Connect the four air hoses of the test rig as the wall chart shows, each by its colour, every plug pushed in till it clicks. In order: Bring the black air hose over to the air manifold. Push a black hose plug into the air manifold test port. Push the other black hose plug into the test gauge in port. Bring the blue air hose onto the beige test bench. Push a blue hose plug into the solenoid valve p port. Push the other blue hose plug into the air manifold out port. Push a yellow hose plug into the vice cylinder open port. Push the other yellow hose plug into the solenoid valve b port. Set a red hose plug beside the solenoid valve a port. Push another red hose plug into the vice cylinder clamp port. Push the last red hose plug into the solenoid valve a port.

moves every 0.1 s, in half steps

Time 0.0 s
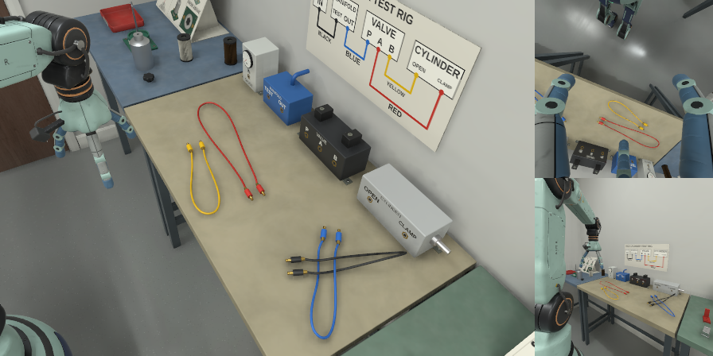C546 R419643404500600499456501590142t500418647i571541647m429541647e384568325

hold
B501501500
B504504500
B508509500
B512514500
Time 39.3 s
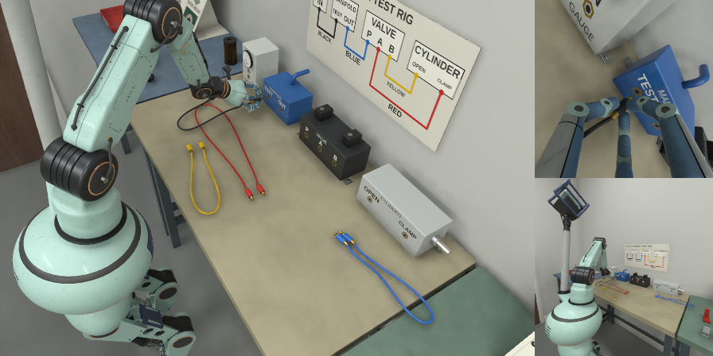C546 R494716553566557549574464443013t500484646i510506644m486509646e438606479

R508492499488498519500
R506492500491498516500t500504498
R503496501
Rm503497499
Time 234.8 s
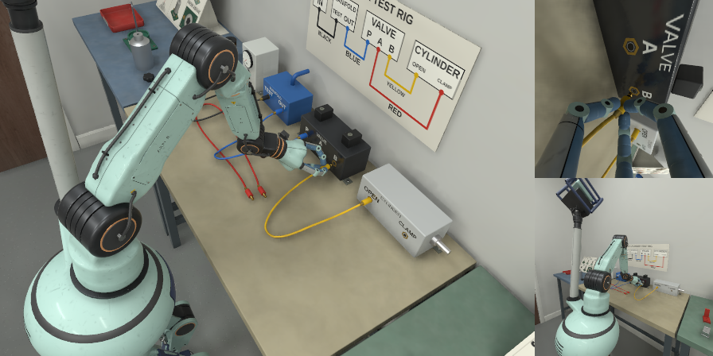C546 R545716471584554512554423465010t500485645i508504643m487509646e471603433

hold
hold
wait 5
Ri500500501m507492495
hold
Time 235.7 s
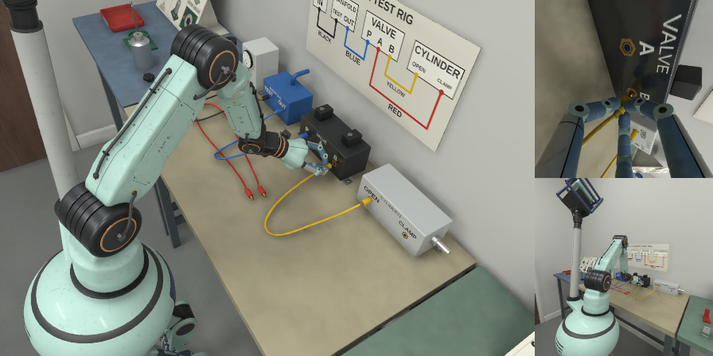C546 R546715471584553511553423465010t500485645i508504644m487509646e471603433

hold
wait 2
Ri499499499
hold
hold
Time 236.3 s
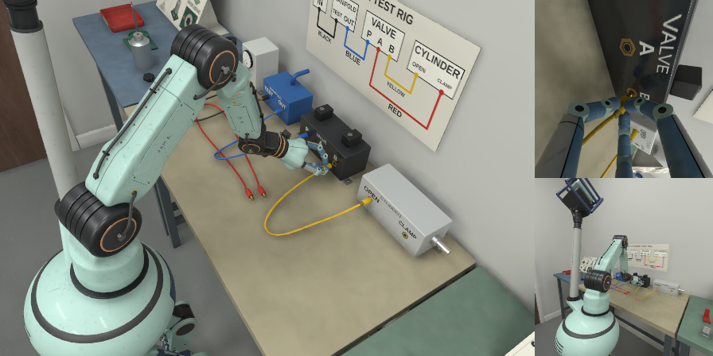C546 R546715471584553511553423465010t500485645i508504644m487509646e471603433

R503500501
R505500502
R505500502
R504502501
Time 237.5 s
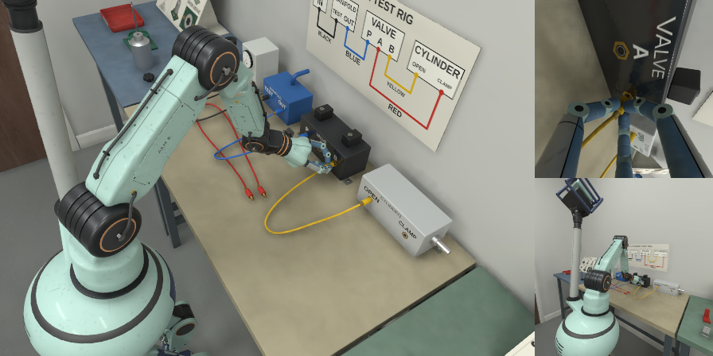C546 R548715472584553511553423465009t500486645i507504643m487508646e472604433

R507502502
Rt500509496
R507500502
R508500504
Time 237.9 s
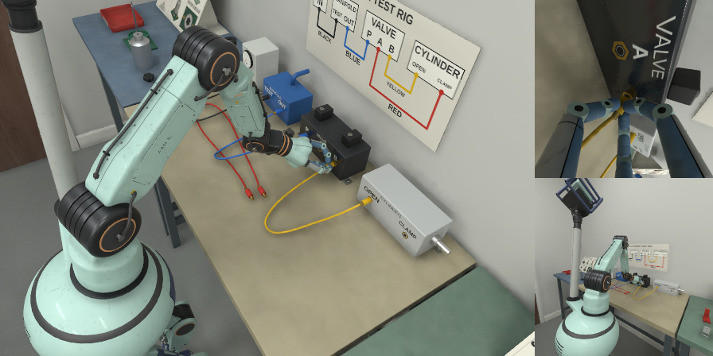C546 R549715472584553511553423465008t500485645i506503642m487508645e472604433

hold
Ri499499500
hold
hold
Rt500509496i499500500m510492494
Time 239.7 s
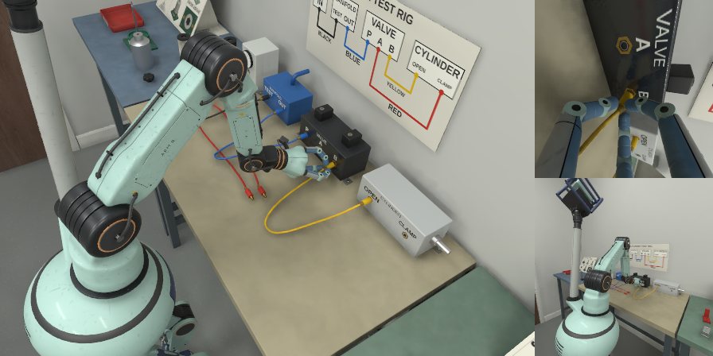C546 R546716470587541528549423460015t500483645i510505644m485509645e477607432

R495508493t500501500
Rt500501500i495498498
Rt500499502i502502502m499500502
Rt500499501i500501501m500499500
Rt500502499i496498499m505496498
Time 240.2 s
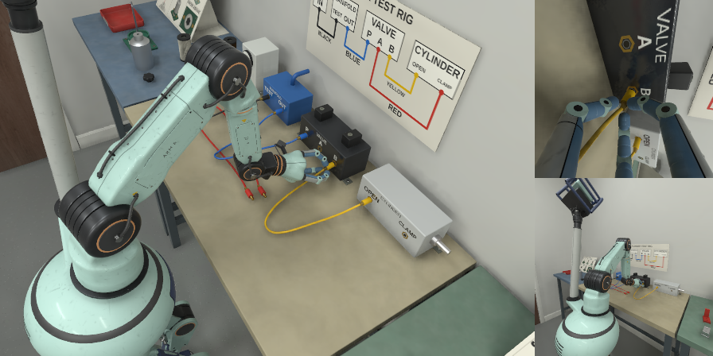C546 R546717469587539531549424458017t500483646i513507645m484509646e478608432

R502502499
Rt500504499i494497498m505497498
R502502499500500500500
hold
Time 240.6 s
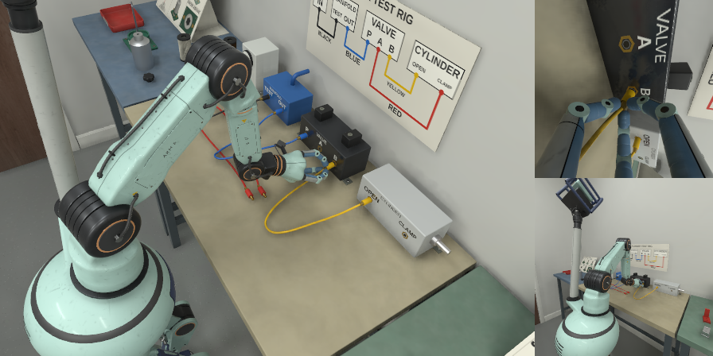C546 R546717469587538531549424458010t500486645i512507646m490506644e478609432

R504502501t500502499i494497497m502499499
R508502504t500502499
R508500506
R508498506
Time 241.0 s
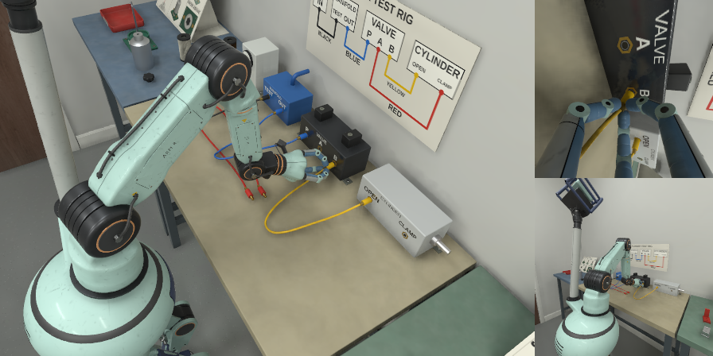C546 R546717470587538531549424458008t500487645i510506644m489506644e478609432

R511498507
R513498506t500502499i496498499m503498499
R513498506t500503499i496497499m504497499
R517498507t500502500i498499500m502498500
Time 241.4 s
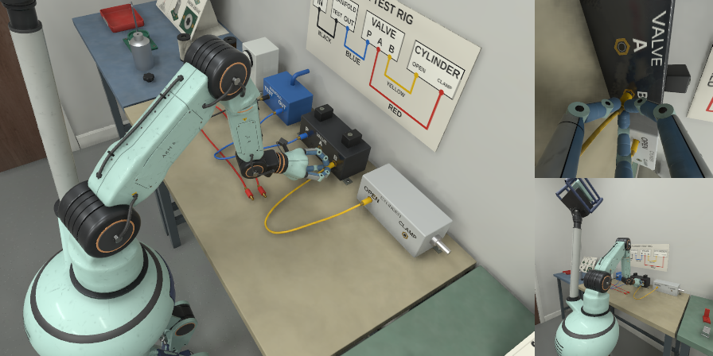C546 R547716470587539531549424458007t500486645i508505643m489506644e478608432

R520500510m502499499
R523500511
R524502513
R526502514
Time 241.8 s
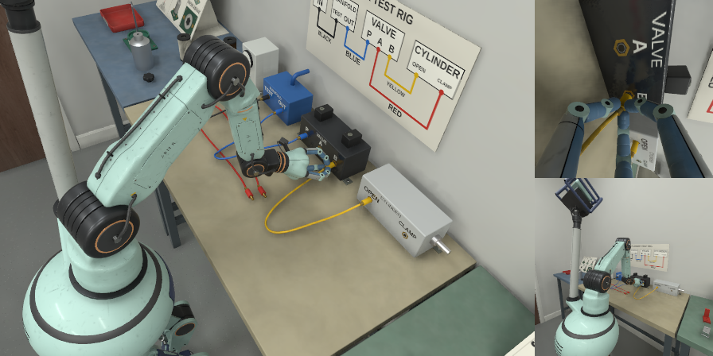C546 R548716471586539531550424459008t500486645i508505644m489506644e478608432

hold
R524500513
R515502507
R506504500t500506497i498498499m506496498
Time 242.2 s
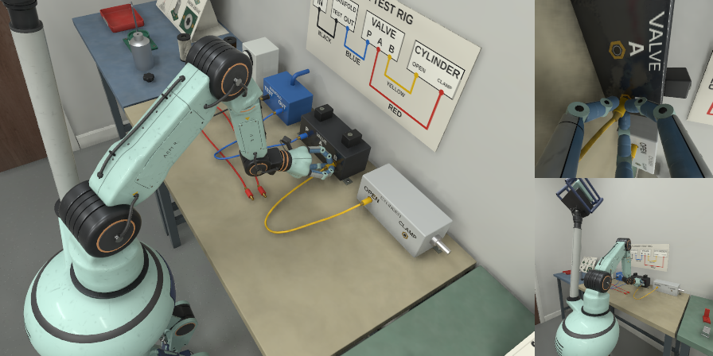C546 R550716472587539531549424458011t500484647i508505644m488508645e478609432

R493502492t500506497i496497498m506494497
R490502491t500507497i494496497m507492496
R491502493t500508496i492496495
Rt500509496i491495495m507491495
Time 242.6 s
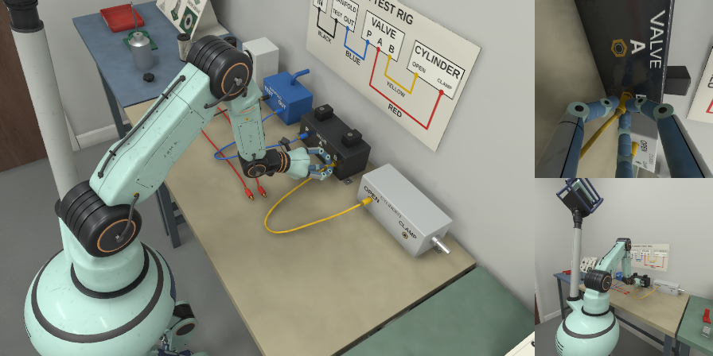C546 R549716471587538531549424458011t500483647i509505645m489508645e478608432

Rt500510495i490495494m508490494
Rt500511495i489494494m509489493
Rt500510495m510491493
Rt500505498i495498497m504495497
Rt500499500i501500500m499500500
Rt500497500i503501500m497501500
Rt500497500i503501500m497501500
R497500499
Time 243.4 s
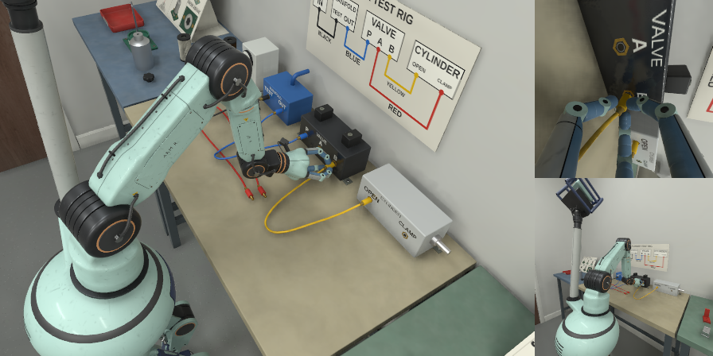C546 R548716471587539531549424458016t500481647i511506645m487509645e478608432

hold
Ri502502500m499500500
Ri504503501m498500501
R497500499m497500501
R494502496i503502501
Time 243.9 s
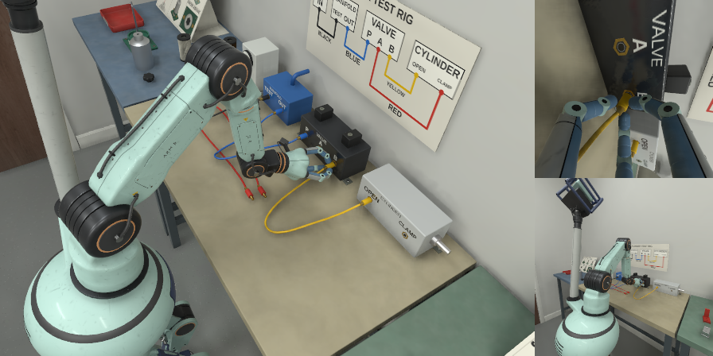C546 R548716471587539531549424458020t500480647i515509645m485509646e478608432

R492502496i502501501
R492504496
hold
hold
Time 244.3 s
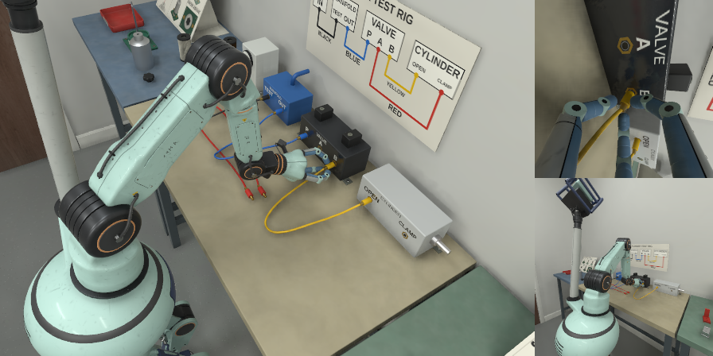C546 R546717470587539531549424458022t500480647i516510646m483509646e478608432

Rt500503500i499499501m501499501
Rt500504499i497498499m503498499
Rt500502500i499499500m501500500
Rt500505498i493496497m506497497
Rt500501500i500500501m500500501
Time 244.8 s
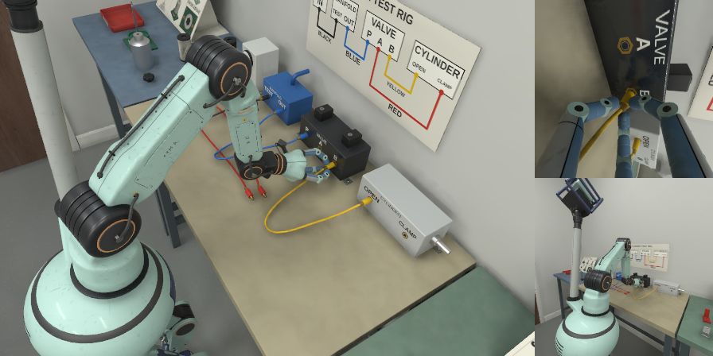C546 R546717470587539531549424458014t500485646i513507646m487508645e478608432

Rt500503501i497498501m503498501
R503500501t500501500i498499499m501499500
R505498502t500504498i493496496m506497497
R506496504i495497497m504498497
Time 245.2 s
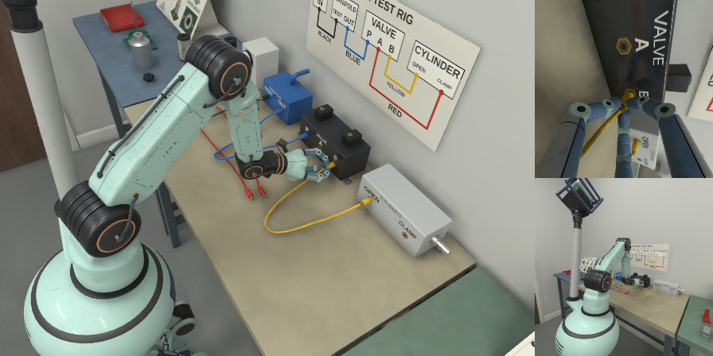C546 R547717470587539531549424458009t500487646i511506645m489506645e478608432

R506496504t500506498i493496497m506497497
R506496506t500506498m506497497
R511496507t500507498i493496497m507496497
R515496507
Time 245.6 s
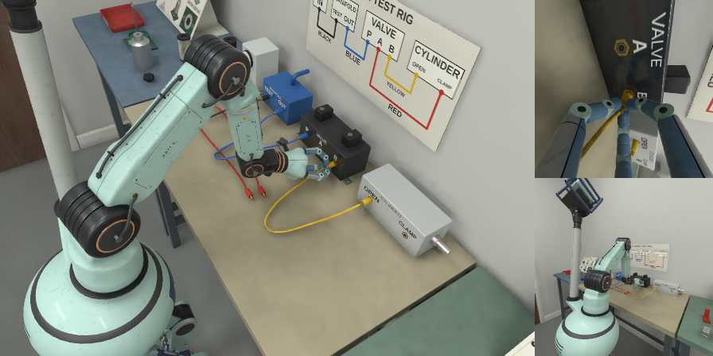C546 R547716471587539531549424459008t500487646i509506645m489506645e477608432

R518498509t500506498i495497498
R520500510t500505498i497498499m505498498
R518502511
R521502512i496497498
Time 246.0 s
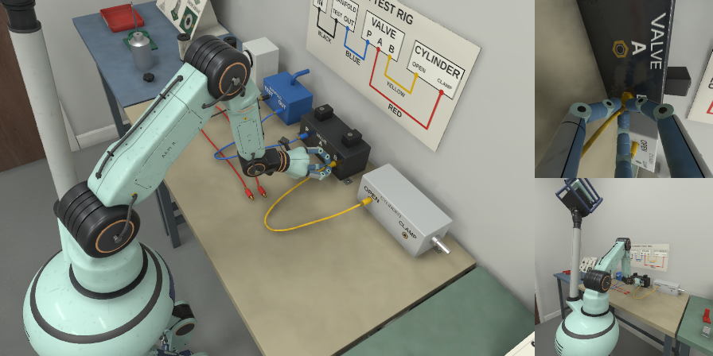C546 R548716472587539531550424459008t500487646i509506645m489505645e478608432

R521500512
R521498512
R516498509
R510500503501500497500
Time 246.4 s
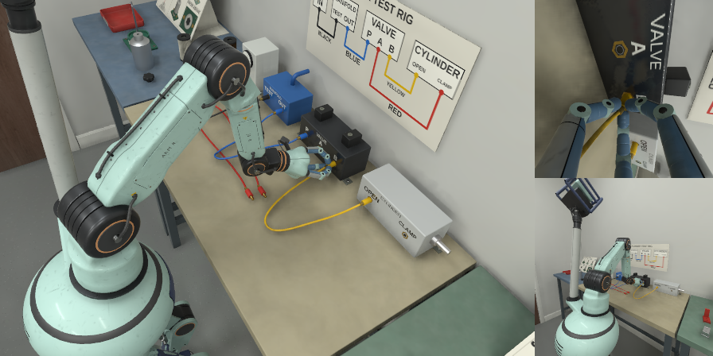C546 R548716472586540531550424459008t500487646i509505645m489505645e478608432

R504500499
R499500498
R499500496
R499500498t500505498
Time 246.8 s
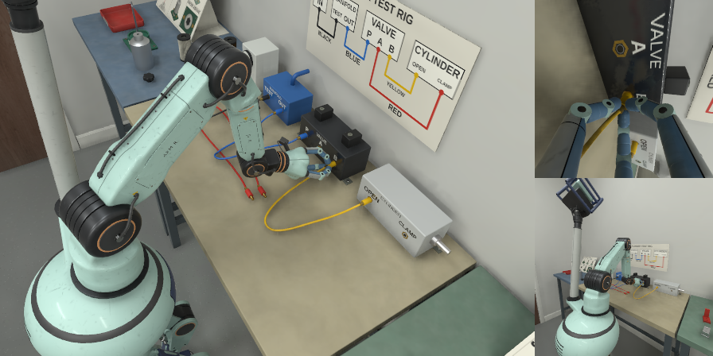C546 R548716471587539531549423459008t500487646i510505645m490506645e478608432

Rt500506497i494497497m506497497
Rt500507497i493496496m507496496
Ri492495496m508496496
R499500498t500505498i495497497m505497497
Rt500500499i501500499m500500499
Rt500495500i506504501m494503501
Rt500493500i508504501m493504501
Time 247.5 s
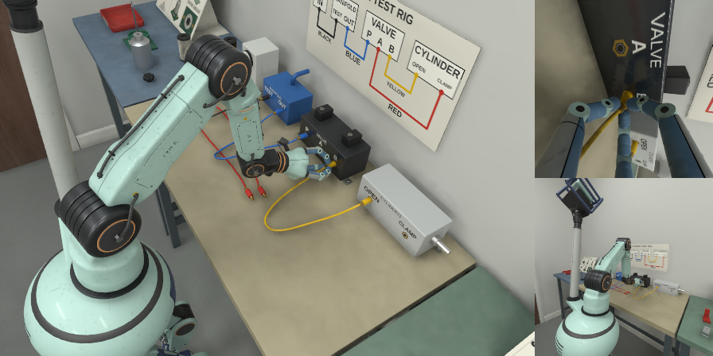C546 R548716471587539531549423458013t500484646i512507645m488507645e478608432

Rt500494501i507504502m493504502
Ri504502501m496502501
R498500501t500499500
hold
R497498499
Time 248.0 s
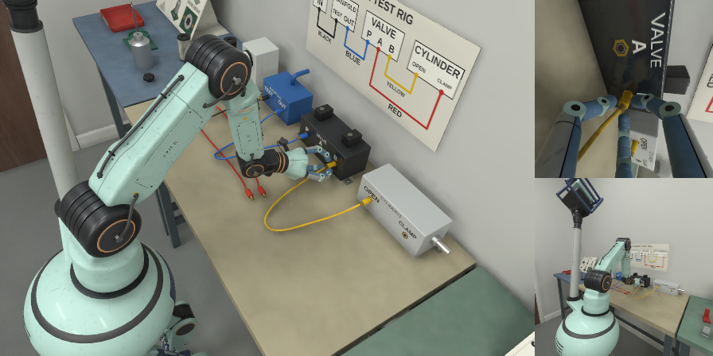C546 R547716471587539531549423458024t500480647i517510647m483510646e478608432

R497494497
R492486494
R487478492t500497500i502501500m498501500
R479468488
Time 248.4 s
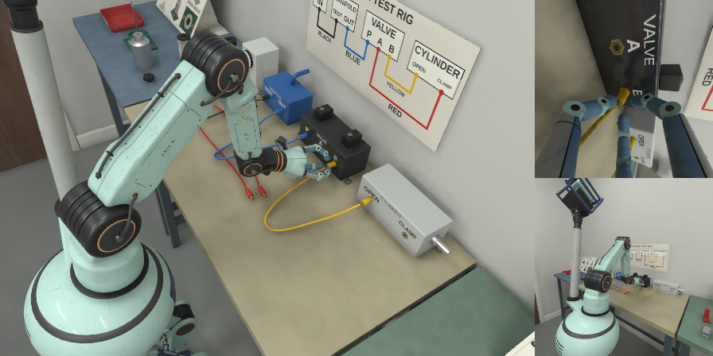C546 R546713470587539531549423458025t500479646i518510647m482510646e476605431

R473460484i502501500
R468460488501508502500
R467468497504520505500
R463476504505530507500
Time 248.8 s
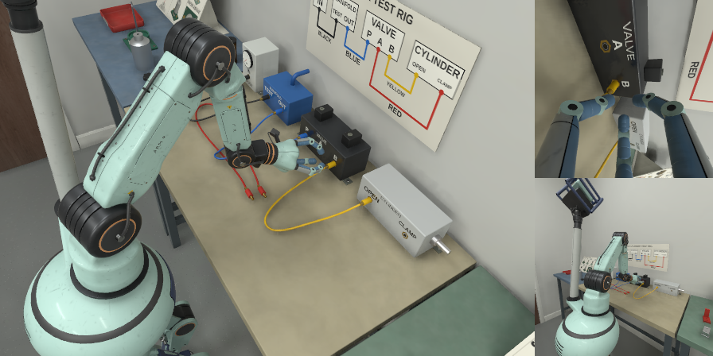C546 R539705467588540526547425454029t500477646i519511647m481511646e469597428

R460480506505534509500
R460484506507534508500
R461486505507536508500
R463488504507536508500
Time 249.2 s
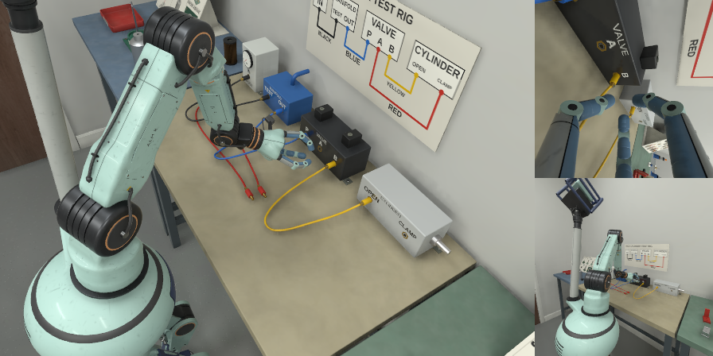C546 R531701468590544505538430440029t500477646i520511647m481511646e460594432

R464492506508536506500
R464494506508536506500
R466496505508536506500
R467498503508534506500
